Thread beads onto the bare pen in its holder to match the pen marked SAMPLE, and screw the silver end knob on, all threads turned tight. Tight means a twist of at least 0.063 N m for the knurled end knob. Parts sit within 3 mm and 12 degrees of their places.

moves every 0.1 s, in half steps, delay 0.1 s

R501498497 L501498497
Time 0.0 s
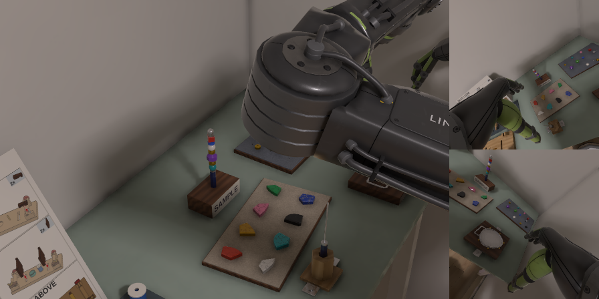C535 R606654512500600499414501551096t515488623i521606624m504606625r487607622l472604602e678652473 L539614445500600501586501449096t515512623i521394624m504394625r487393622l472396602e517569367

B503504500
B511513500
B521525500
B529535500
B534540500
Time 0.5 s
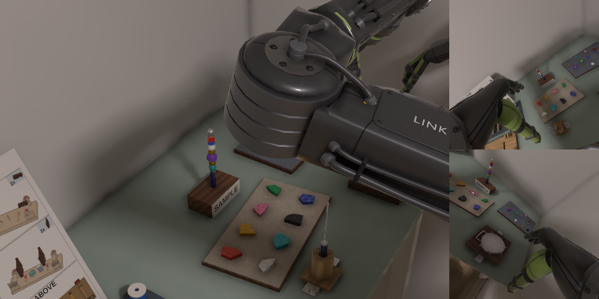C535 R596654508500600499414501551096t515488623i521606624m504606625r487607622l472604602e666652469 L528613441499600500586501449096t515512623i521394624m504394625r487393622l472396602e505569362

B534540501
B529534501
B521525500
B510512500
hold
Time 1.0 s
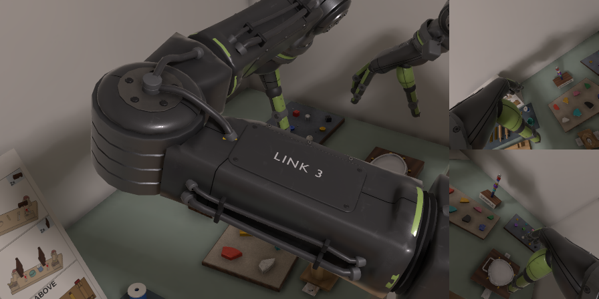C535 R574654501501600499414501551096t515488623i521606624m504606625r487607622l472604602e648652463 L506614434500600501586500449096t515512623i521394624m504394625r487393622l472396602e487569357

hold
hold
hold
hold
hold
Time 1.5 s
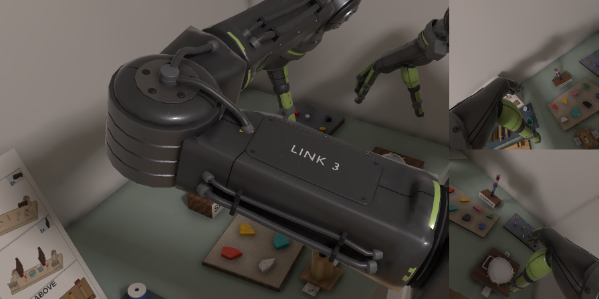C535 R576654502500600499414501551096t515488623i521606624m504606625r487607622l472604602e647652463 L508614435499600500586501449096t515512623i521394624m504394625r487393622l472396602e487569357

hold
hold
hold
hold
R498496497
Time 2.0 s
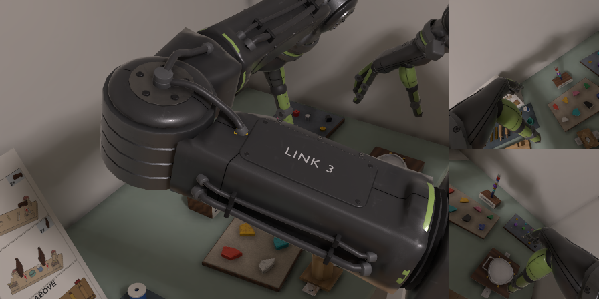C535 R575654502500600499414501551096t515488623i521606624m504606625r487607622l472604602e647652463 L508614434500600500586501449096t515512623i521394624m504394625r487393622l472396602e487569357

R491496496
R481496496497498502500
R472494497496498505500
R462492496494498506500
R452490495493498504500
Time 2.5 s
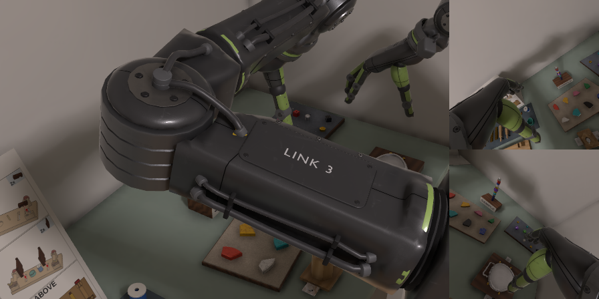C535 R569653501498600496413500550096t515488623i521606624m504606625r487607622l472604602e643652466 L508614434500600501586501449096t515512623i521394624m504394625r487393622l472396602e487569357

R442488494492498505500
R435486494492498505500e456490535
R431482492492496505500e454484539
R428480491493498504500e451480543
R425478491493500504500e448474545
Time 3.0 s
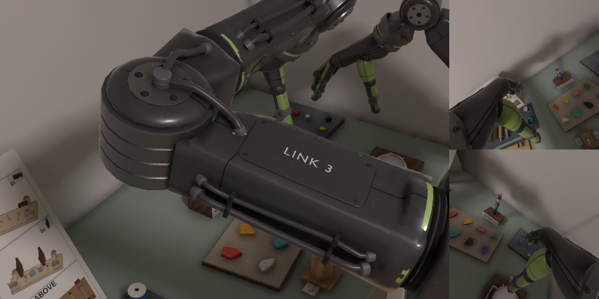C535 R550650500495599488412501548096t515488623i521606624m504606625r487607622l472604602e631648477 L508614434500600501586501449096t515512623i521394624m504394625r487393622l472396602e487569357

R425474494494500502500e445468544
R429472496494502499500e445460544
R432472501498506497500e448454545
R437472505500508496500e453450545
R444470509500510496500e458444541
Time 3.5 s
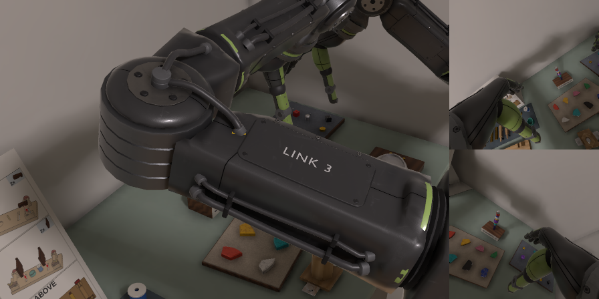C535 R531643500497599485414505551096t515488623i521606624m504606625r487607622l472604602e616637489 L507614434500600500586501449096t515512623i521394624m504394625r487393622l472396602e487569357

R451470517502514496500e463440538
R460470526504518495500e468438535
R469470534506522494500e473436532
R477470538507524496500e480434527
R484470546507524496500e486436523
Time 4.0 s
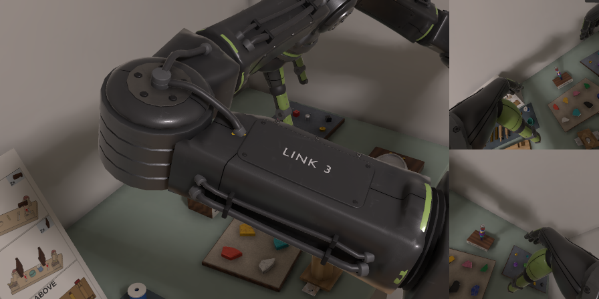C535 R521636509501599488425508565096t515488623i521606624m504606625r487607622l472604602e608619499 L508614434500600501586501449096t515512623i521394624m504394625r487393622l472396602e487569357

R492468550508526497500e489440519
R500468552508528497500e494444516
R505468552509526499500e499450513
R508470550509524499500e499454510
R511472547507524500500e503460508
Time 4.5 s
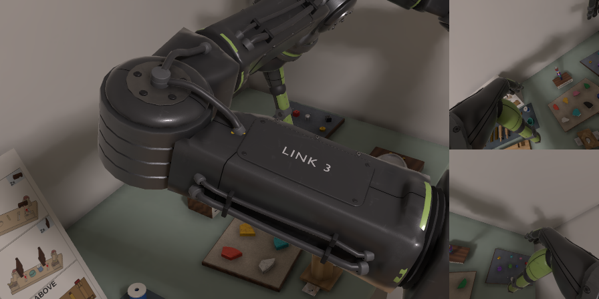C535 R520629523501600495441505580096t515488623i521606624m504606625r487607622l472604602e607607503 L508614434500600501586501449096t515512623i521394624m504394625r487393622l472396602e487569357

R514472544506522501500e502464506
R514476536506518501500e500470504
R513480527506514501500e502476503
R510486520503510501500e501484502
R506490510503508501500e498488501
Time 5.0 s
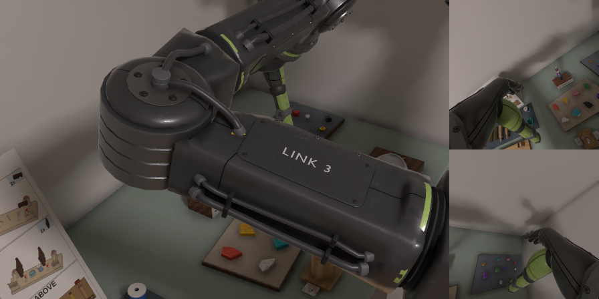C535 R524623534500600499456501590096t515488623i521606624m504606625r487607622l472604602e608597504 L508614434500600501586501449096t515512623i521394624m504394625r487393622l472396602e487569357

R504494502
hold
R501496497
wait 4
R502496492
hold
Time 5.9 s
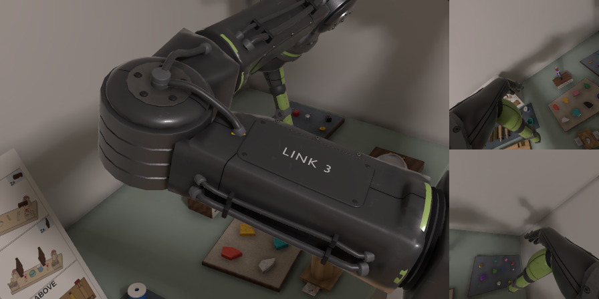C535 R524623535500600500458500591096t515488623i521606624m504606625r487607622l472604602e609596504 L508614434500600501586501449096t515512623i521394624m504394625r487393622l472396602e487569357

hold
R501496497
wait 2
R501502497 L501504497
R501512497e497518499 L501514497e500518500
R502526496e497532499 L501528497e500532500
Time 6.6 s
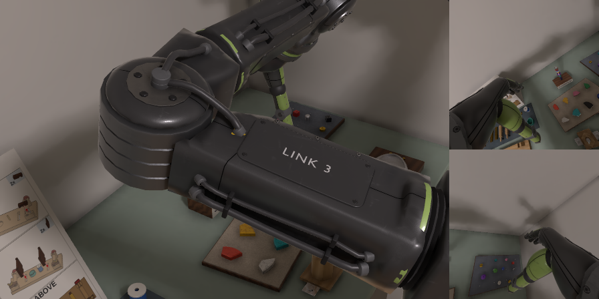C535 R524623535500600500458500591096t515488623i521606624m504606625r487607622l472604602e609596504 L508614434500600501586501449096t515512623i521394624m504394625r487393622l472396602e487569357

R502540496e497544499 L502540496e500544500
R501546497e497546499 L502546496e498548501
R501550497e499548498 L500550496e498550501
R501542497e499544498 L499544498e498544501
R501534497e497538499 L501538497e501538502
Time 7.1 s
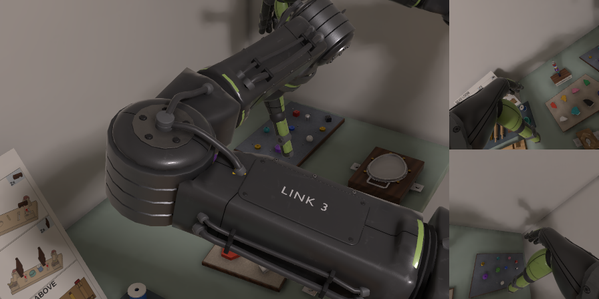C535 R524636535500600500458500591096t515488623i521606624m504606625r487607622l472604602e609609504 L507627434500600501586501449096t515512623i521394624m504394625r487393622l472396602e486582357

R501538497e498540501 L502540496e501542502
R502540496e497544499 L502540496e501546502
R502540496e497546499 L501540497e501546502
R501540497e497546499 L501540497e501544502
R501542497e497544499 L501544497e501546502
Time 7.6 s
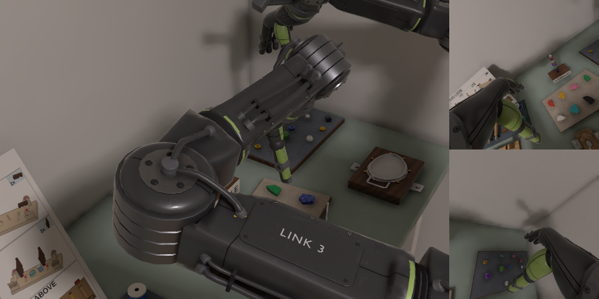C535 R524647535500600500458500591096t515488623i521606624m504606625r487607622l472604602e609621504 L508639434500600501586501449096t515512623i521394624m504394625r487393622l472396602e486594357

R501542497e497544499 L501544497e501546502
R501538497e497544499 L501540497e501544502
R501530497e496542500 L501530497e501540502
R501518497e496530500 L501518497e501528502
L501508497
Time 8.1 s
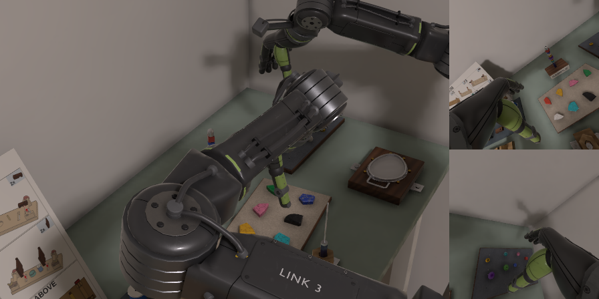C535 R524658535500600500458500591096t515488623i521606624m504606625r487607622l472604602e609632504 L508649434500600500586500449096t515512623i521394624m504394625r487393622l472396602e486605357

L501500497
hold
hold
hold
hold
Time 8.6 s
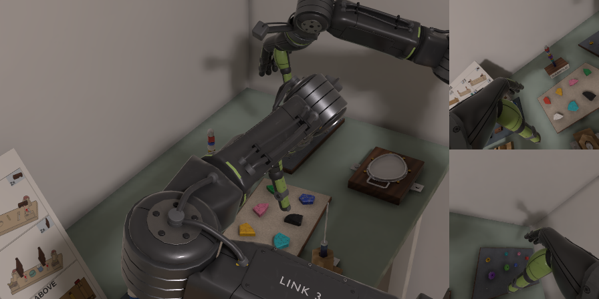C535 R524658535500600500458500591096t515488623i521606624m504606625r487607622l472604602e608632504 L508650434500600501586501449096t515512623i521394624m504394625r487393622l472396602e486605357

Ri499500500m500491500r500498500
Ri497500500m500470494r500475500l501490505
Ri495500500m501447474r501445484l504460505
Ri495500500m502448453r502440459l507437484
Rm502468456r502460446l506447458
Rr501486460l503474456
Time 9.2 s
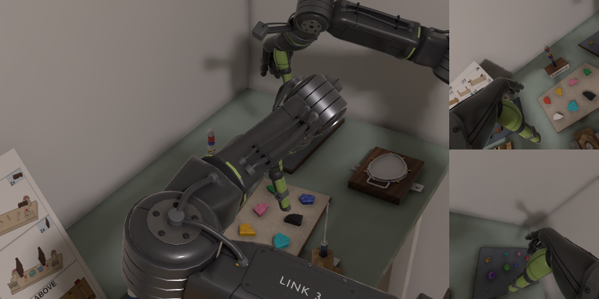C535 R524658535500600500458500591076t515488623i517605624m505554601r488554607l476565607e608632504 L508650434500600501586501449096t515512623i521394624m504394625r487393622l472396602e486605357

Rr501498482l501496471
hold
hold
Rr500500499l500500498
hold
hold
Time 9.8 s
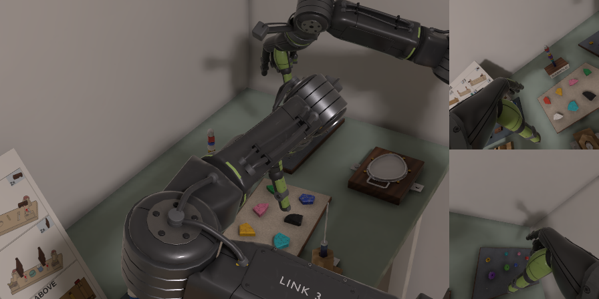C535 R524658535500600500458500591072t515488623i515605624m506543575r490540566l478539560e608632504 L508650434500600501586501449096t515512623i521394624m504394625r487393622l472396602e486605357

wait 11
R499500498500502500500t500508502i500486502 L495498496500510500500
R500502500500504500500t500512501i500483498 L490500492500522500500
R498504501500506500500t500512501i500484496 L484502489502534499500
R497506502500506500500t500510498i500488486 L481502489502544499500
R493512504500506500500t500509494i501488485 L478502488500548500500
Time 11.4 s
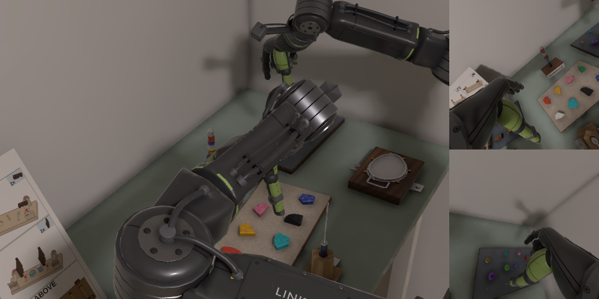C535 R524660535500600500461500592050t515500624i515587622m506543575r490540566l478539560e607633504 L505650433500600501574501433096t515512623i521394624m504394625r487393622l472396602e483609348

R494516509500508500500t500512486i501489488 L479502490500548500500
R493520512500508500500t500512484i501490495 L477502491502548499500
R491522513500506500500t501511488i501491499 L476502489502548499500e493522455
R490526514500506500500t501512494i501495500 L478502488502548499500e495518458
R488530515501506502500t501510498i500495500 L478502488502548499500
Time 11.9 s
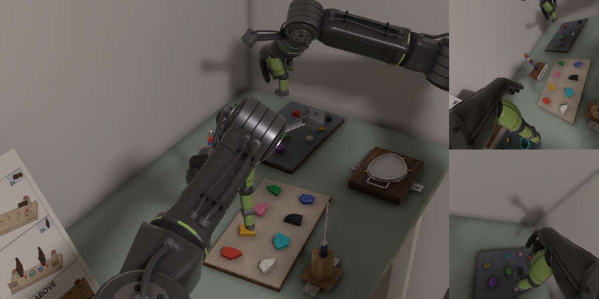C535 R522665538500600499466501594026t516516609i517571608m506543575r490540566l478539560e605634504 L499651431500600500541500409096t515512623i521394624m504394625r487393622l472396602e481614338

R488532515503506501500t500504499 L478502488500548500500
R488532515502506499500i500498500 L478502488500548500500
R490530514500506500500t500499500 L479502490502548499500
R492526510500506500500t501503500 L479502490502548499500
R494522506501506502500t500501500i500499500 L478502488500548500500
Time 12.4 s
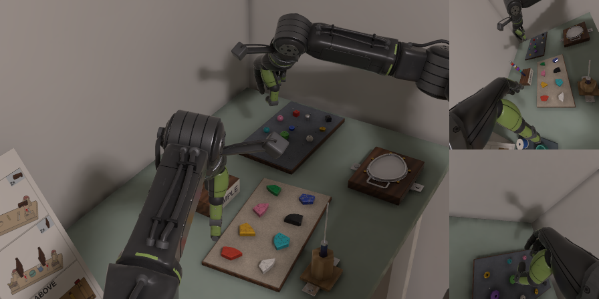C535 R518674543500600500472501596017t516523606i517567608m506543575r490540566l478539560e601637503 L493652429501600501498501400096t515512623i521394624m504394625r487393622l472396602e480620331

R498520504501506502500t500502499i500497499m500500498r500500499l501501499 L478502488500548500500
R498516501500506500500t500502500i500500499m500500499r500501500l501500500 L479502490500548500500
R497510499500506500500t500502499i500498499l500500499 L479502490501548502500
R499504498500506500500t501501500i500501500m500500501r500500501l500500501 L478502488503550501500
R502502499500506500500 L476502489502548499500
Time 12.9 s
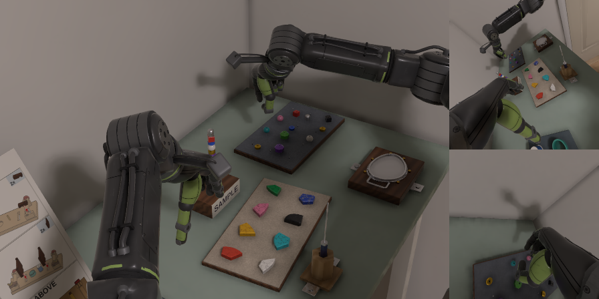C535 R517680544500600500478500597012t517527606i517565607m506543573r490541566l479539559e598640502 L486653427501600500450501413096t515512623i521394624m504394625r487393622l472396602e480626336

L477502491500548500500
R501498497502502499500 L479502490500546500500e503492541
L484502489500538500500e504490536
Rl500500499 L487500491501528502500
hold
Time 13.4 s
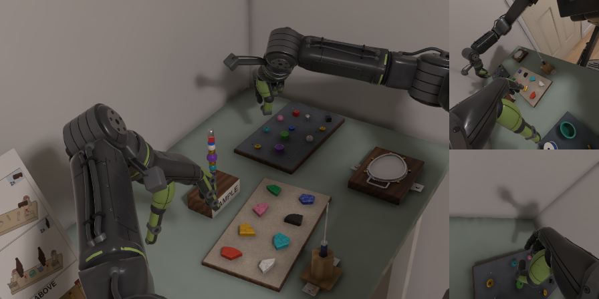C535 R517680545501600500480500598013t518527606i518566607m506543574r490540566l479539560e597640502 L481654425501600500422501438096t515512623i521394624m504394625r487393622l472396602e480626344

L500500496498504501500
L501498497
L501496497500500500500
L501498497
hold
